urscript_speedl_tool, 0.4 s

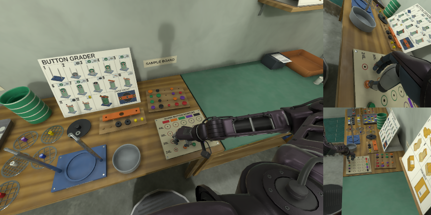R 87 553 241, 0 100 0, -91 0 41, 26, tips 12 19 104, 20 57 105, 5 57 105, -8 34 55, -18 33 50. Base. Head -20 51. Camera 583, 0 77 63, 100 0 0

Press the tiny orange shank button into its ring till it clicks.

speedl(in_tool([0.004, -0.002, -0.056, 0.00, 0.00, 0.00]), a=5)
rq_move(184)
set_thumb([0.001, 0.004, 0.001])
set_index([0.000, 0.000, 0.000])
set_middle([0.000, 0.000, 0.000])
set_ring([0.000, 0.000, 0.000])
set_little([0.000, 0.000, 0.000])
set_base([0.000, 0.000, 0.000])
set_head([0.00, 0.00])
